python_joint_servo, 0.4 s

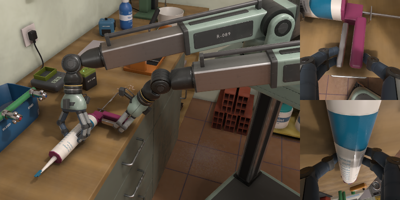R joints 33 80 243 28 -76 -154, 673 -451 30, 32 33 -89, -45 88 16, 41, tips 0 -29 145, 12 29 146, -12 29 146. L joints -49 77 189 11 -44 71, 507 -402 31, 27 -51 -82, -88 -47 0, 42, tips 0 30 144, 12 -28 146, -12 -30 146. Torso joints 715. Camera 981 255 703, -55 -60 -58, -74 68 1
right.servo_j([0.585, 1.393, 0.243, 0.482, -1.325, -2.695])
right.gripper.move(0.041)
right.move_thumb(0.000, -0.029, 0.145)
right.move_index(0.012, 0.029, 0.146)
right.move_middle(-0.012, 0.029, 0.146)
left.servo_j([-0.854, 1.351, 0.189, 0.186, -0.760, 1.247])
left.gripper.move(0.042)
left.move_thumb(0.000, 0.030, 0.144)
left.move_index(0.012, -0.028, 0.146)
left.move_middle(-0.012, -0.030, 0.146)
torso.move(0.715)

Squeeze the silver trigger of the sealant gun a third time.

right.servo_j([0.584, 1.393, 0.243, 0.481, -1.325, -2.696])
right.gripper.move(0.026)
right.move_thumb(0.000, 0.000, 0.134)
right.move_index(0.012, 0.005, 0.138)
right.move_middle(-0.012, 0.006, 0.139)
left.servo_j([-0.835, 1.353, 0.193, 0.229, -0.773, 1.167])
left.gripper.move(0.047)
left.move_thumb(0.000, 0.032, 0.144)
left.move_index(0.012, -0.030, 0.145)
left.move_middle(-0.012, -0.032, 0.145)
